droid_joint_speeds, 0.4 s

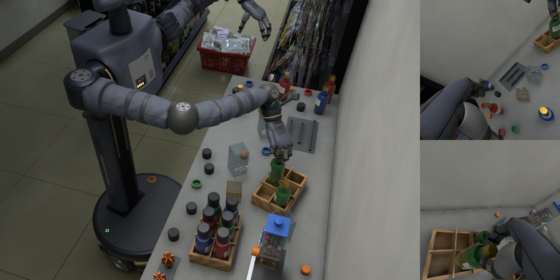R joints 88 -5 -94 58 55 -92 99, 648 37 997, -1 -1 -100, 81 -59 -1, 18, tips 15 29 124, 23 62 125, 6 62 126, -10 43 56, -22 42 51. L joints 127 112 -88 125 92 -91 11, 330 475 1161, 0 0 -100, -100 2 0, 96, tips 15 12 123, 21 -106 124, 4 -106 125, -13 -107 122, -28 -104 102. Torso joints 729. Base. Camera 848 -854 1927, -33 63 -70, 87 48 2

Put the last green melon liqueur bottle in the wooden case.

[-0.21, -0.03, -0.03, -0.09, -0.16, 0.12, 0.04, 0.97, 0.000, 0.000, 0.000, 0.000, 0.000, 0.000, 0.000, 0.000, 0.000, 0.000, 0.000, 0.000, 0.000, 0.000, 0.000, 0.00, -0.01, 0.00, 0.00, 0.00, -0.01, 0.00, 0.00, 0.000, 0.000, 0.000, 0.000, 0.000, 0.000, 0.000, 0.000, 0.000, 0.000, 0.000, 0.000, 0.000, 0.000, 0.000, -0.002, 0.000, 0.000, 0.000]
